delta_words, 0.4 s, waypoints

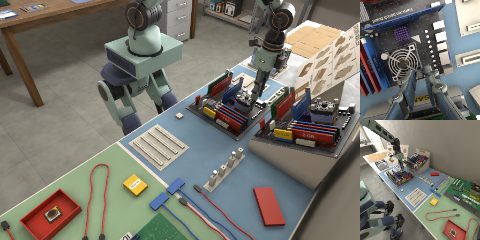R 316 532 727, 1 100 0, 69 0 72, 18. Base. Camera 630, 3 69 73, 100 -5 0

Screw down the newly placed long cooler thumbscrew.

R right 0 tipnear 1 ccw 55 B500500500
